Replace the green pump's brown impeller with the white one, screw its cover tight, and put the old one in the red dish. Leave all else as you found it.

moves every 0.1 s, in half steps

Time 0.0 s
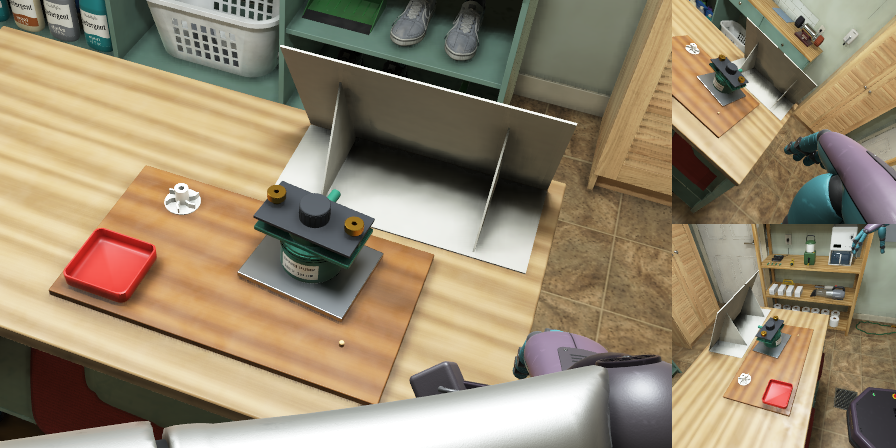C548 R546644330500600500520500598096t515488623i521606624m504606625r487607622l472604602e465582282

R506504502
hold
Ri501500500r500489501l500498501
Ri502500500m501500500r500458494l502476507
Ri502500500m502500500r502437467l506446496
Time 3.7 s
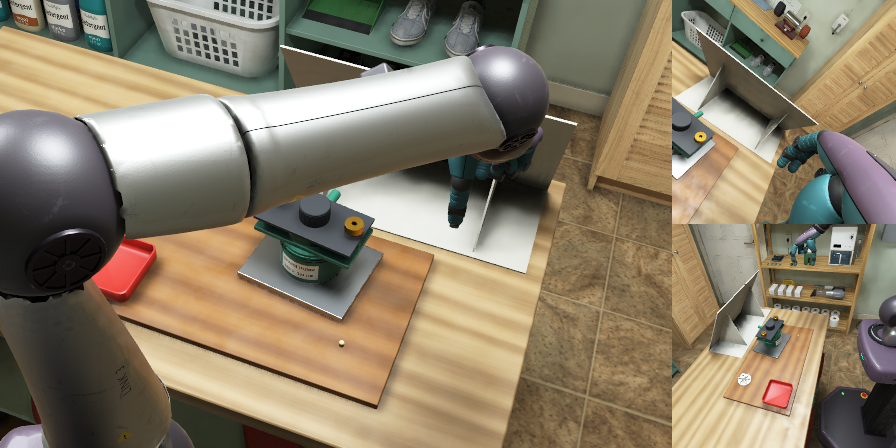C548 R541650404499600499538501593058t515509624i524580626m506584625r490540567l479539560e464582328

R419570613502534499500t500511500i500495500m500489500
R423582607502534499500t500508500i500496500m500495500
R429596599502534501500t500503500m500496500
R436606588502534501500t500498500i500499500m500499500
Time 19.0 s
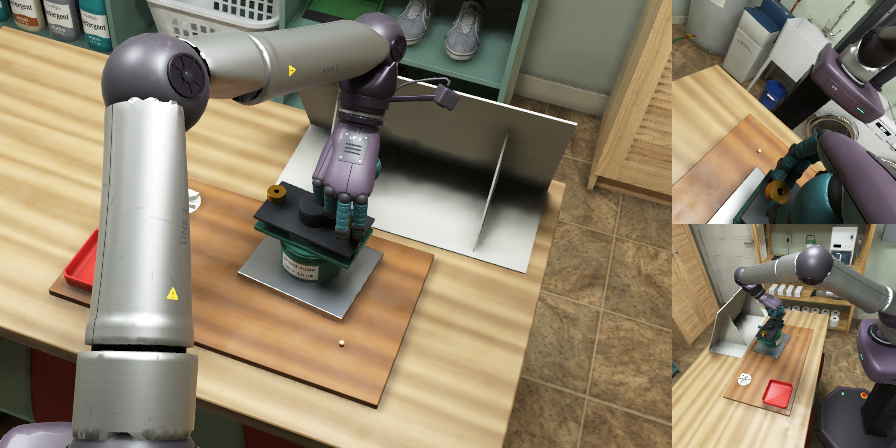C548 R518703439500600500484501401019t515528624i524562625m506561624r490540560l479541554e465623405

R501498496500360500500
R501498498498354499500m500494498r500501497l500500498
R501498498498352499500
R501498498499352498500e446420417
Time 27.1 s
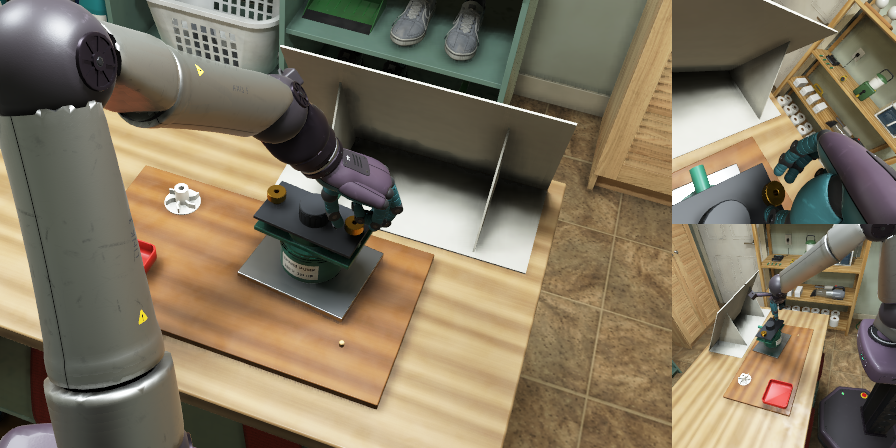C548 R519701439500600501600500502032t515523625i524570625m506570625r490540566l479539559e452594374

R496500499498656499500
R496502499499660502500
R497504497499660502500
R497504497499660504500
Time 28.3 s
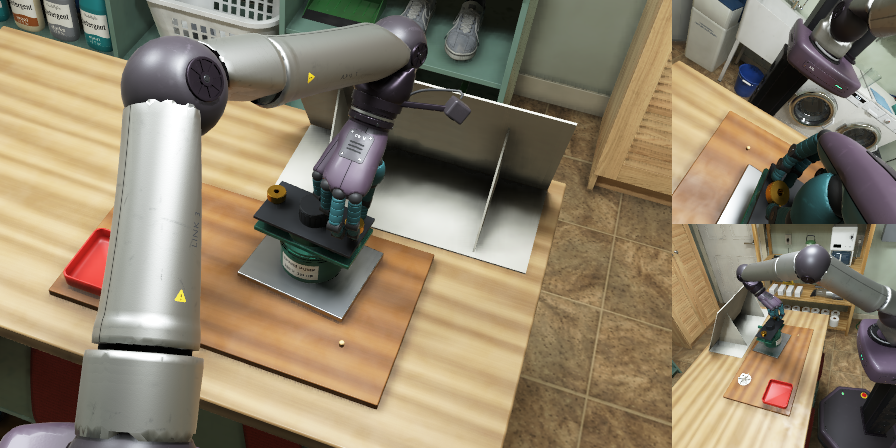C548 R518702438501600500452500412022t514526625i524562626m506563625r490540566l479539559e469624406

Ri500501500m500496501
Rt501504499i499498499m500501500
Rt501510498i499495499m500498499r500500499l500500499
R501500498500488500500t502514497i499493498m500496497r500500497l500500497
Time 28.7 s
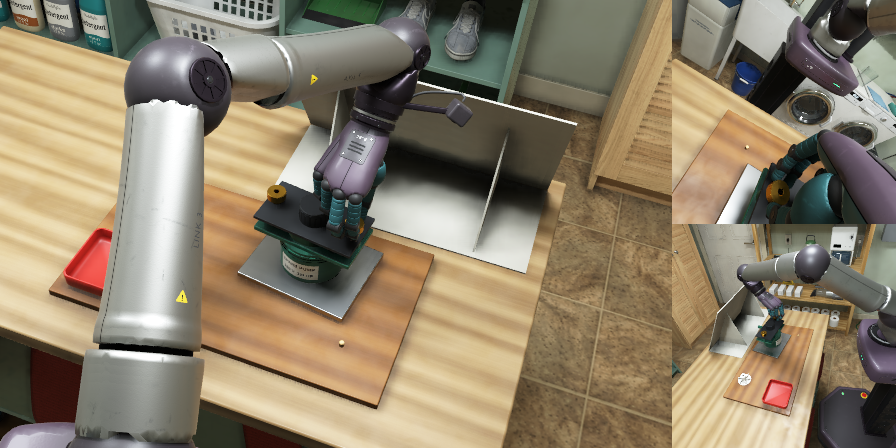C548 R518702439500600500451500413020t514527625i524562626m506563625r490540565l479539559e470624406

R501500498500466500500i499493498m500495498l501500497
R501500498500434500500i499493498r500500497
R501500498500400500500t501512497r500500497l501501498
R501500498500374500500t501513497i498492498m499495498l500500498
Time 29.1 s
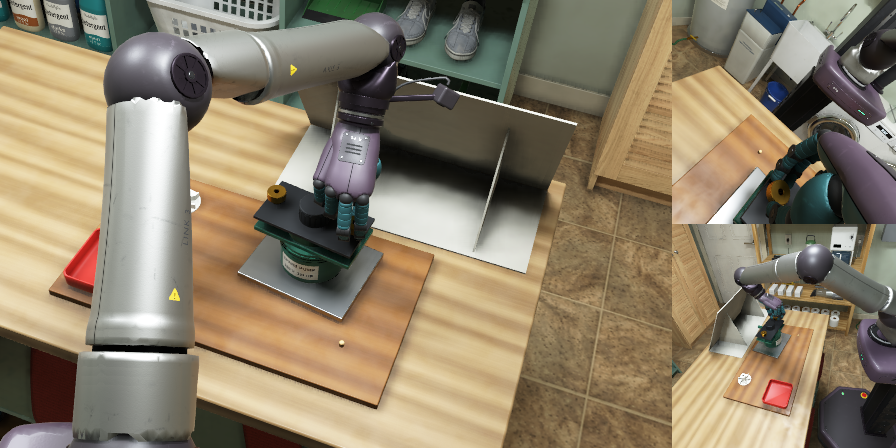C548 R518703439500600500486500401019t515528625i525561626m506562625r490540561l479540555e465622405

R499498498500360500500t501514496m499494498r500500497l500500498
R499498498500354500500t501516495i498491497m500493497l500500498
R499498498498352499500t501517495r500501497l500501498
R499498498499350498500i498490497l500501498
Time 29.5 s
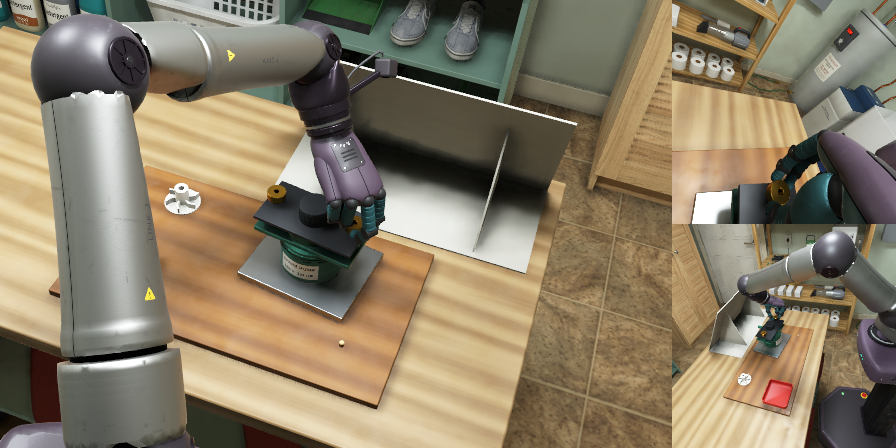C548 R518702439500600500560501420018t515528624i524561626m506561625r490540558l479540553e453613397

R499498498499350498500t500517496r500501498
R499498498501350498500e488414399
R499500498500350500500r500501499l500501499
R499500498500350500500
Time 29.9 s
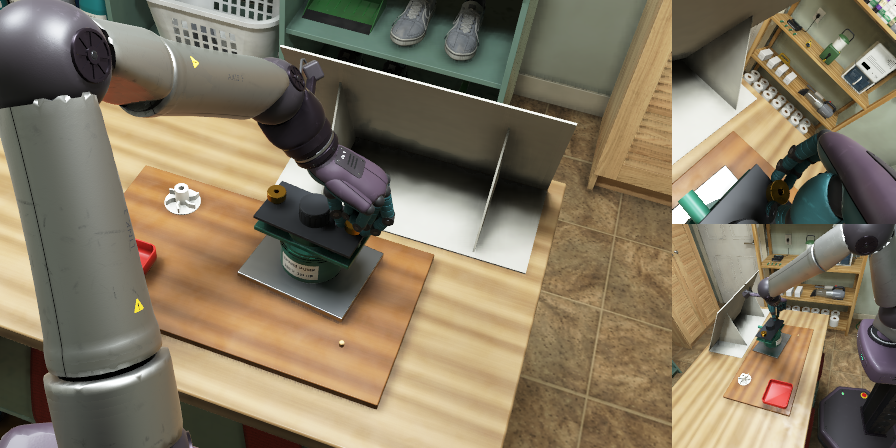C548 R519702439500600500599500489018t515528625i524561626m506562625r490541557l478541551e449600382

R497500495500352500500
R497500495501366498500t499517495r499501499
R497500495502392499500
R497500495502418501500
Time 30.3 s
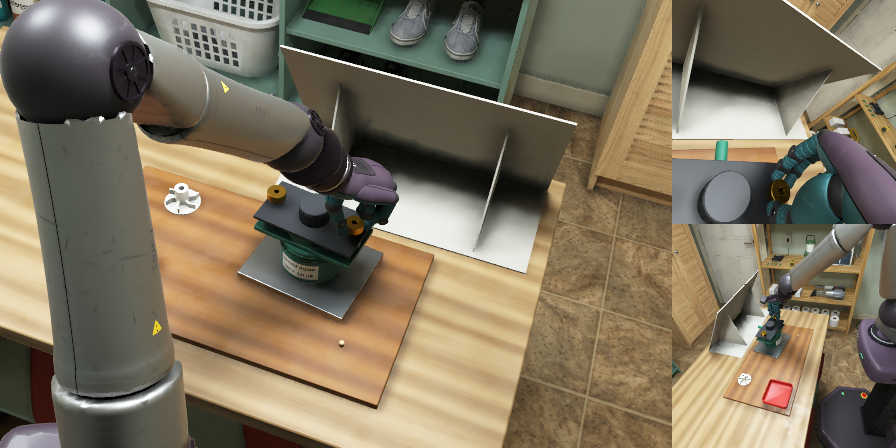C548 R518702439500600499583500556018t515529625i524562626m507563625r490542556l478542551e459591369

R500500494502434501500
R500500494502440501500
R500500494502444501500e589490456
R500500494500446500500
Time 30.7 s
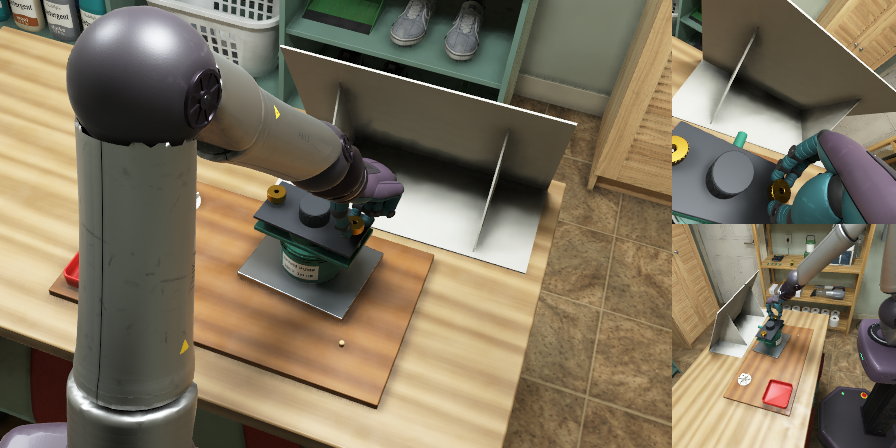C548 R518702439500600500559500581018t514529624i524562626m507563625r490542556l478542551e472588362

R502500494500450500500t501514496r500501500
R502500494500452500500e603506450
R502500494499452502500
R502500494499452502500e606518448
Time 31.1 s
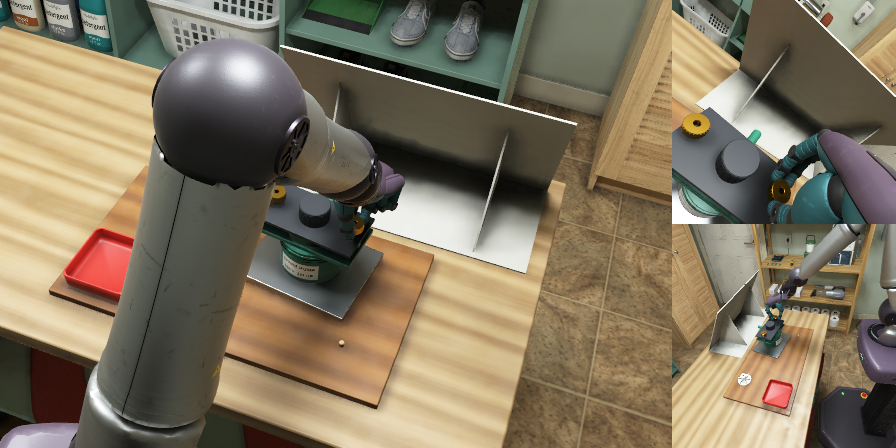C548 R518702439501600499535500594018t514529624i524562626m507563625r490543556l478542551e488588354

R502500494499448502500
R501502496501436502500e629542438
R501500496501422502500
R501500496501408504500
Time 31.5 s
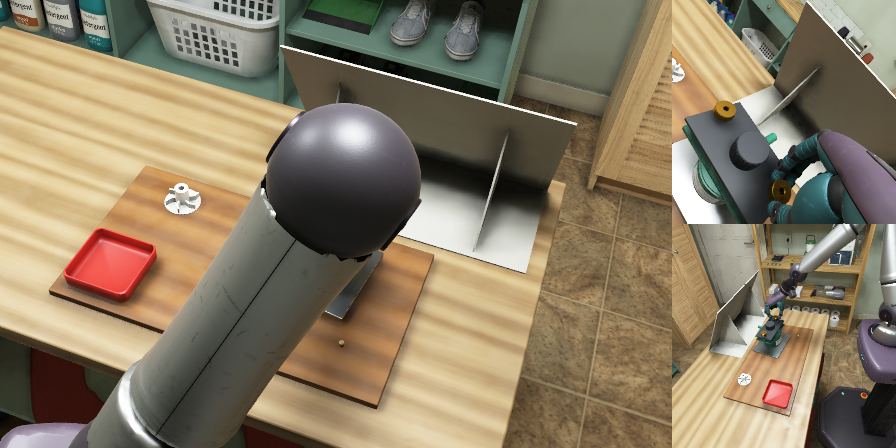C548 R518703439502600499500501600018t513529624i524561626m507563625r490543556l478542551e506593346

R501498496501390504500
R501498496501374502500
R502498494501360502500
R504498495501354502500t503516496
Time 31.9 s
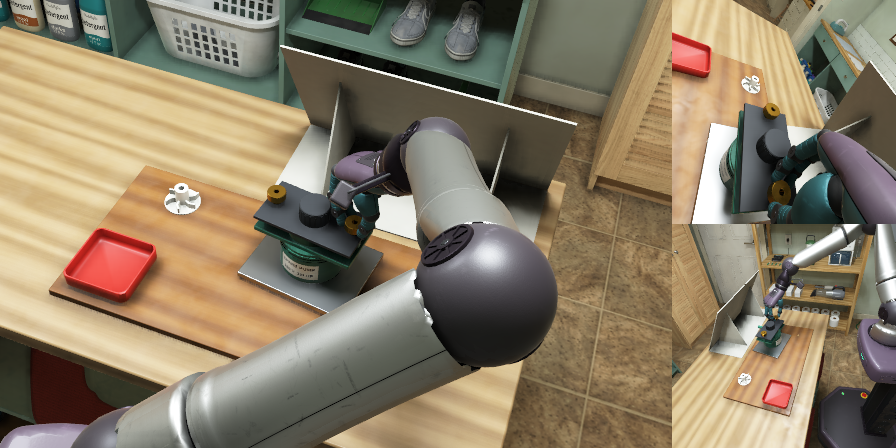C548 R518702439501600500437501577018t513528625i524561626m507562625r490543556l478542551e532612339

R504498495499352502500
R503498497499352502500
R501498496498352501500
R501498496498352501500
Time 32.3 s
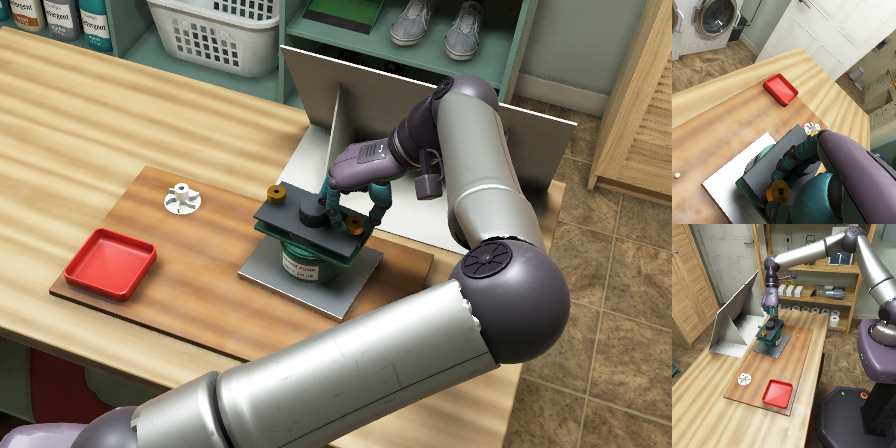C548 R518702439501600501400501507018t515529625i524561626m506562625r490543556l478542551e541631352

R501498496498352501500
R501498496498352499500
R501496498498352499500
R501494498496358499500t500515495e442498596
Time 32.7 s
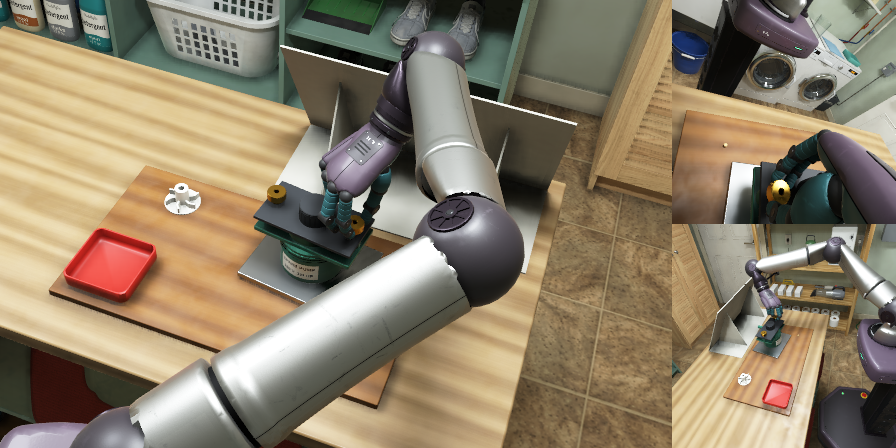C548 R518702439500600502426501433018t515529625i524561626m506562625r490543556l478542551e537638370

R499494498496378499500
R499494498496404499500
R499494498498440499500
hold
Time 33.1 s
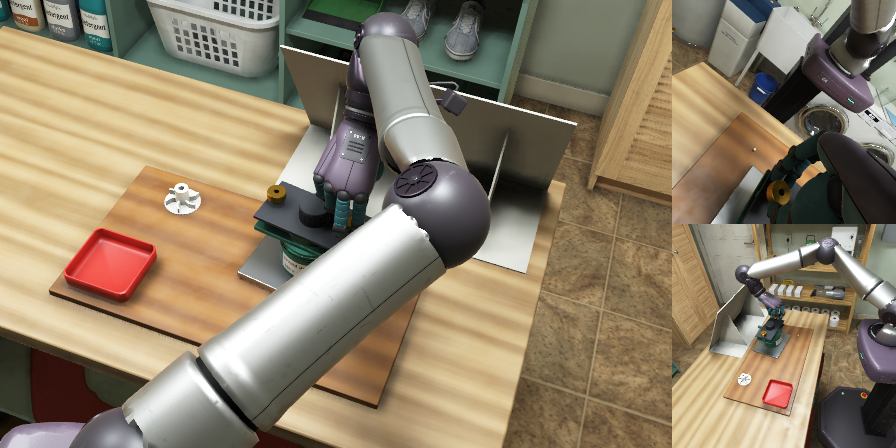C548 R518702439500600501468500405018t514528624i524561626m507562625r490543556l478542551e530636379

hold
hold
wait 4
R499496498
hold
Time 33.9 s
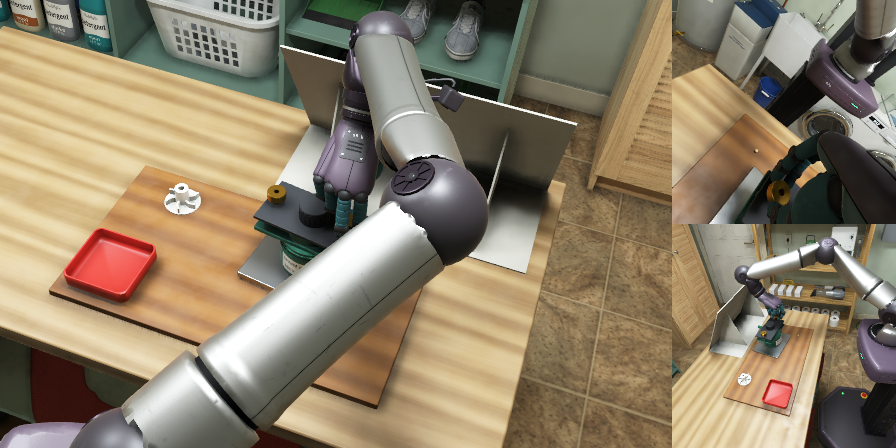C548 R518702439500600500471500404018t514528624i524561626m507562625r490543556l478542551e530636380

hold
hold
R496496499500502500500
R496490499500520500500
R498480499500540500500
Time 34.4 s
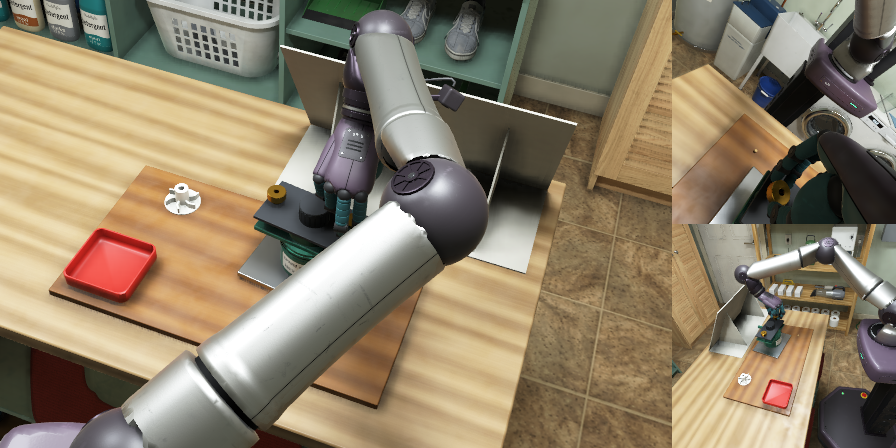C548 R518701439500600500469500405018t514528624i524561626m507562625r490543556l478542551e530635380

R499472498500550500500
R499468498500552500500
R501470498500558500500
R505470497500570500500t502511497i499493497m499495498
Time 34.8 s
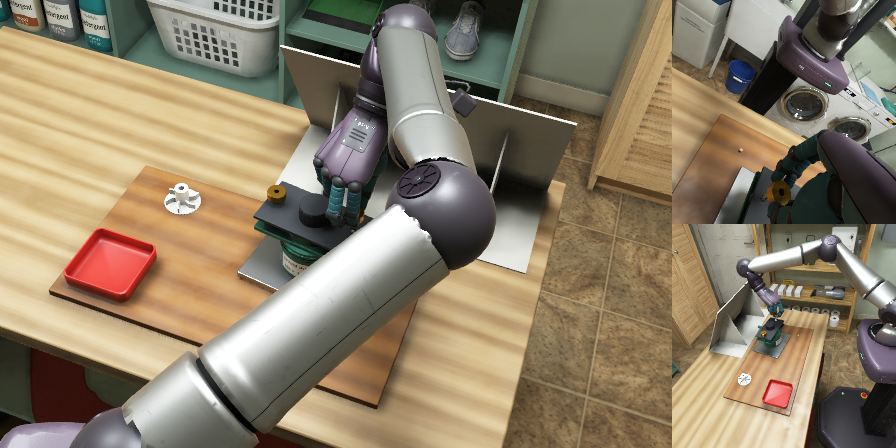C548 R518697439500600500443500418018t513528624i524561626m507562625r490543556l478542551e531634377

R521464500500594500500
R539462500500618500500t502511498e531478426
R560478502500634500500t502513497i499493498e536480406
R570506501502642501500t502515496i498492497m500494498e537482394
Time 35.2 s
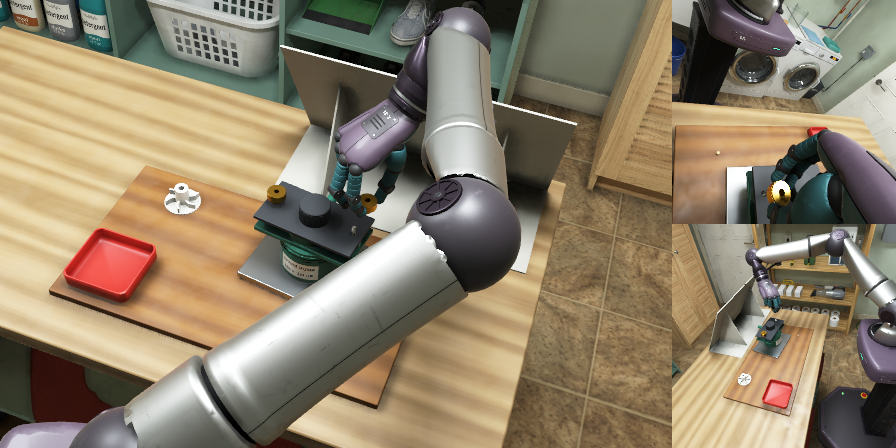C548 R523692439501600500408501462019t513528624i524560625m506562625r490543556l478542551e535630367

R568538500502644501500t503517496i498491497e533480389
R558560499502646501500m500493498e523474386
R544574500502646501500
R534584499502646501500
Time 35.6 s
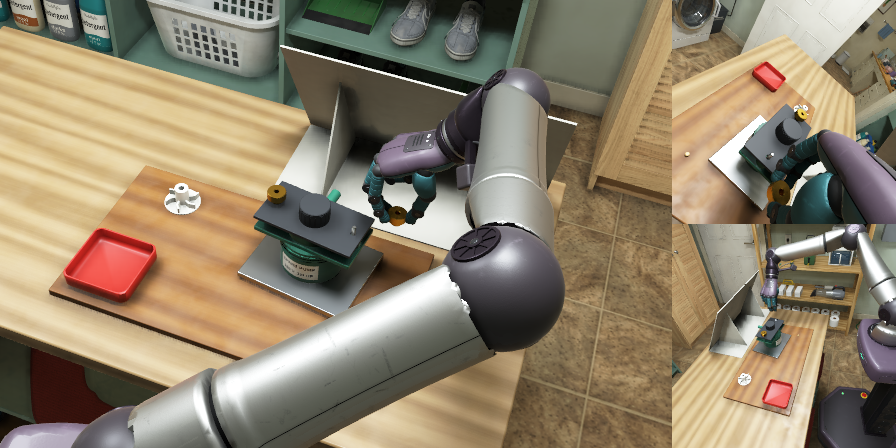C548 R533700440501600499408501539018t514528625i524560625m506562625r490543556l478542551e540626350

R523590498502646499500
R517594498502646499500
R511598497502646499500
R507596496502642499500
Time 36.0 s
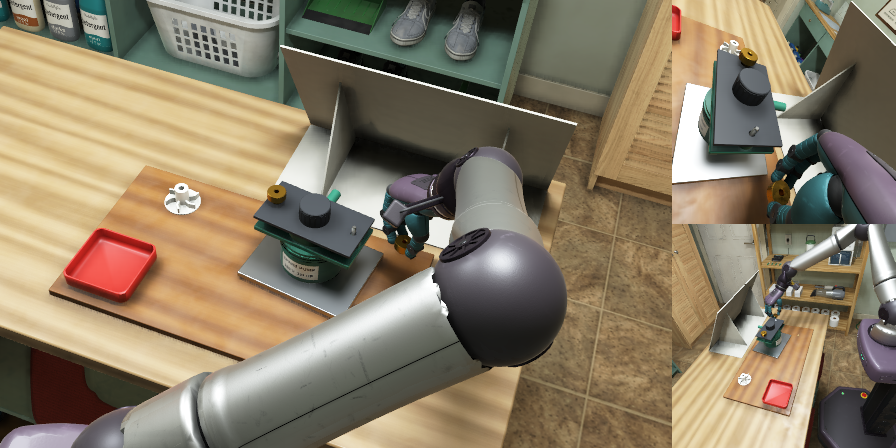C548 R536714440500600498464502593018t514528625i524560625m506562625r490543556l478542551e534616343

R504582495503630497500
R504564495503614497500
R504546495504582495500
R505536495504550495500
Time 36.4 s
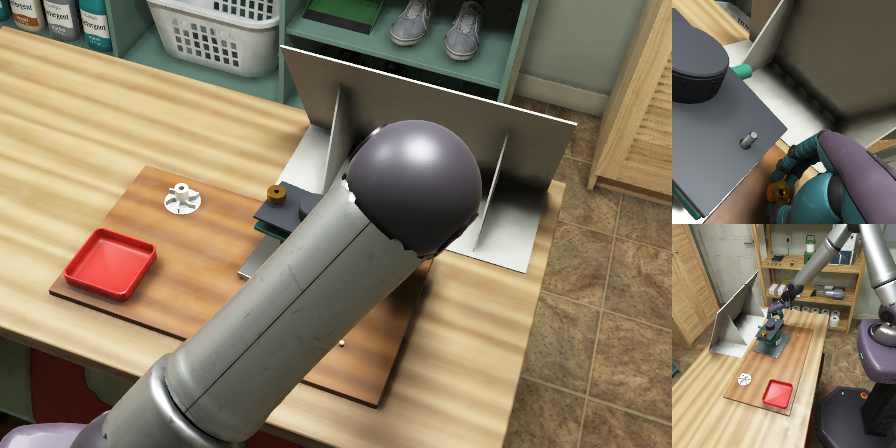C548 R537727440498600499527501596018t514528625i524560625m506562625r490543556l478542551e518606360

R504526495
hold
hold
hold
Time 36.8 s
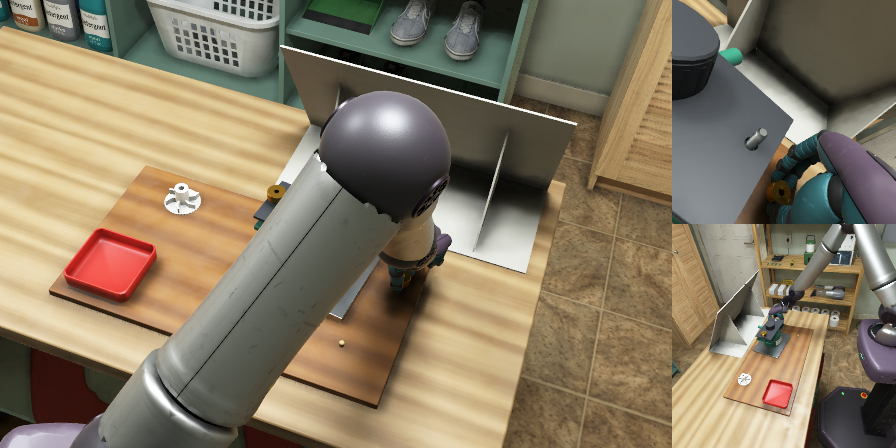C548 R537730440500600500537500593018t514528625i524560625m506562625r490543556l478542551e515606365

hold
hold
hold
R498500499500502500500t501510497i499495498m500496498
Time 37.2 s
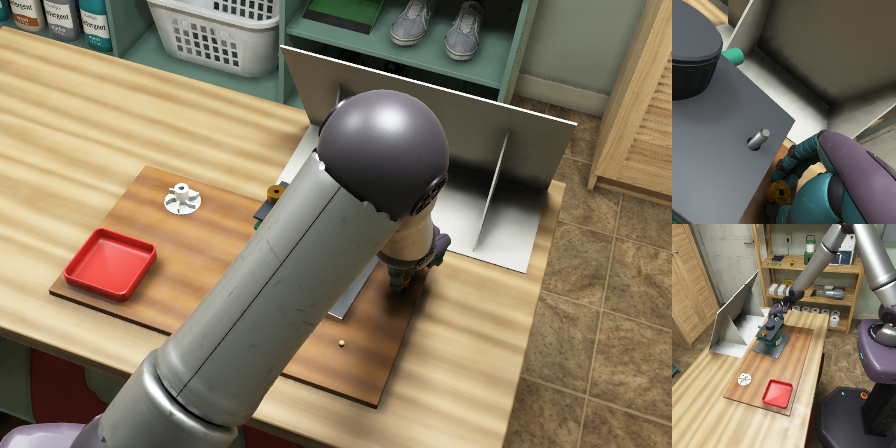C548 R537730440500600500537500593018t514528625i524560625m506562625r490543556l478542551e515605366

Rt500502500i500499500m500499500
Rt500498500i500502500m500502500
R501496498500500500500t500496500i500504500m500504500
R499480498t501493500i500509500m500508500r500499501l500499501
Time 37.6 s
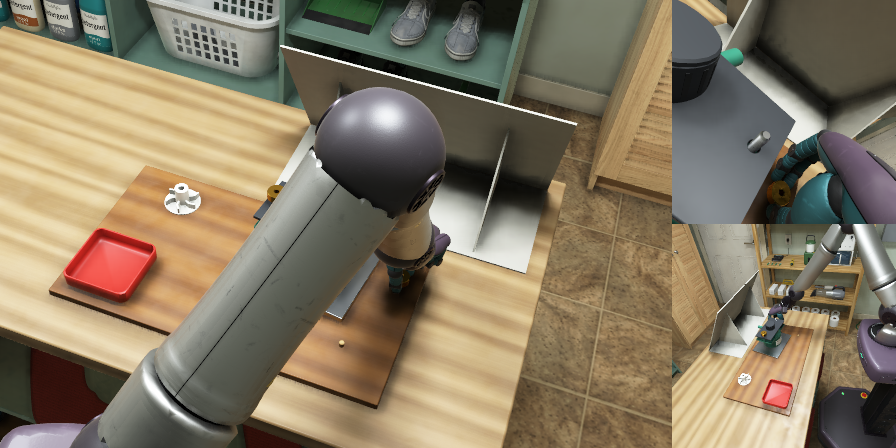C548 R537730440500600500538500593023t514525625i524563625m506564625r490543556l478542551e514605366

R501460498500502500500t501493500i500510500m500509500r500498504l500499504
R499448498500518500500t501497500m500506500r500499503l500499503
R497446497498534499500r500499506l501499505
R494448500498548499500t500501500r500499505l501499504
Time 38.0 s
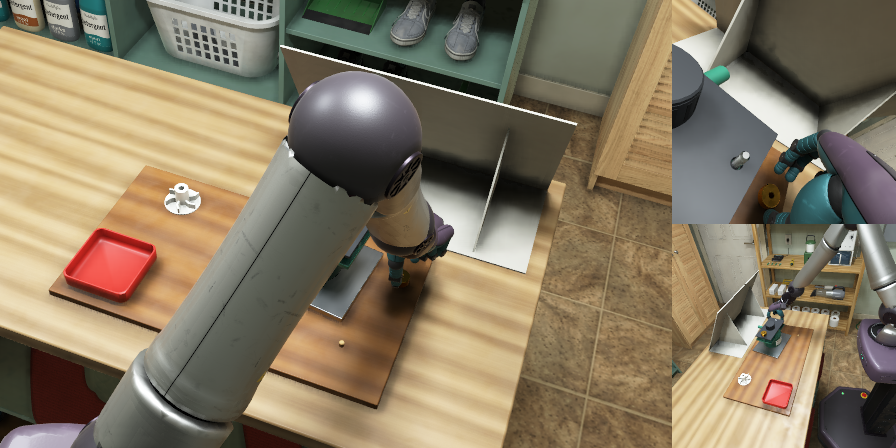C548 R537724439500600500544500590038t515520625i524573625m506572625r490541561l478540555e506601367

R493446502500554500500t500499500i499502500m500502500r500499505l501499504
R493444502500554500500r500500502
R493442502500554500500r500500502
R491442504501552498500l500500501
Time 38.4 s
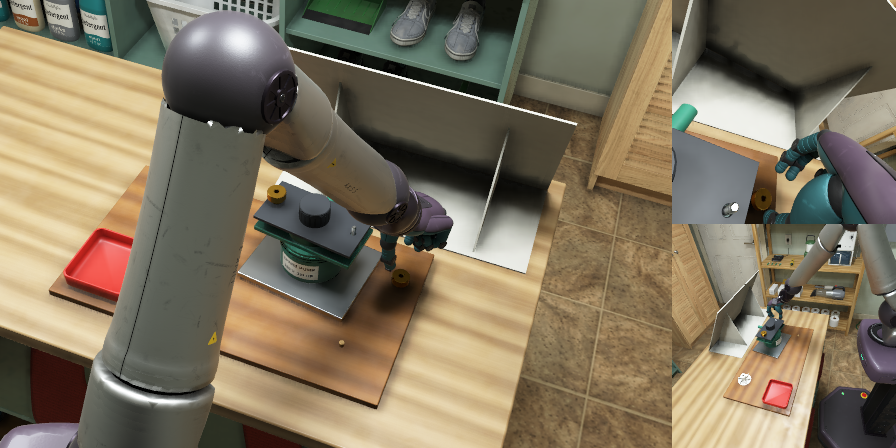C548 R536716440499600499568501573040t514519625i523574625m506574625r490540565l479539559e482596376

R488440505501552498500e340516547
R486440505501554498500e351526538
R480432505501564498500e345540536
R473426507499578498500e336560540
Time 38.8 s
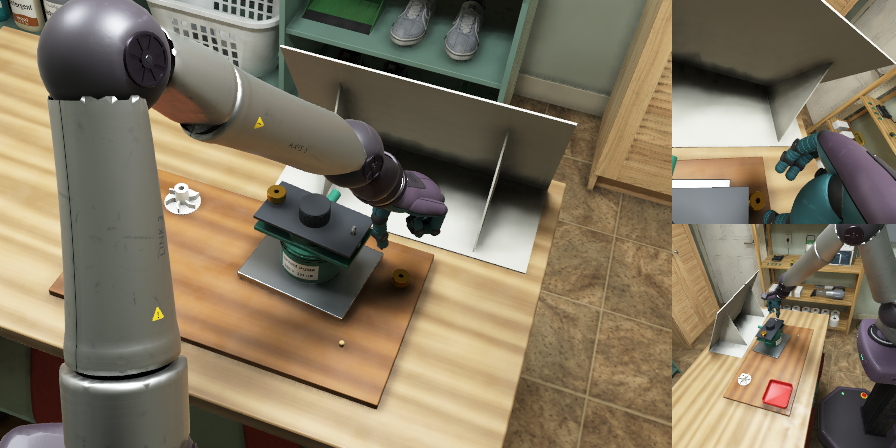C548 R534707440499600500586501550040t514519625i523574625m506574625r490540566l478539560e458599383

R461416512499592498500
R441410517499610498500e349596544
R423410522499624498500e379604548
R403422527499634498500e417608554
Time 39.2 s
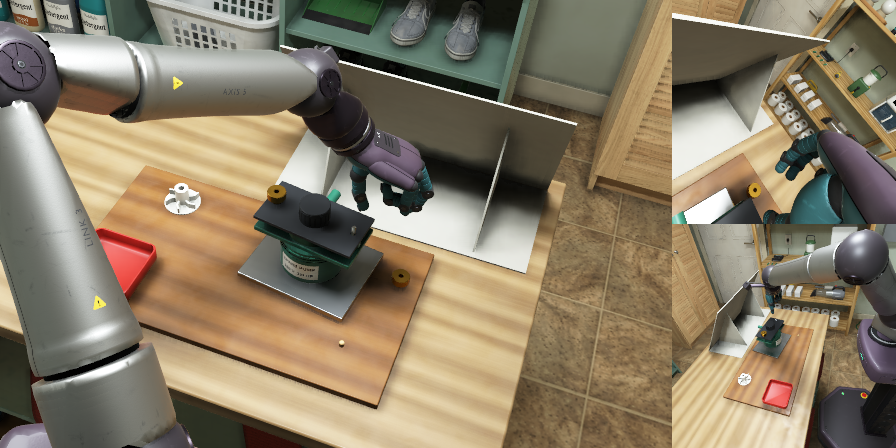C548 R526694443498600500600502497040t514519625i523574625m506574625r490540566l478539560e434612389

R390440530497640497500
R379466533497642497500
R375492534496642499500
R373524533498640501500
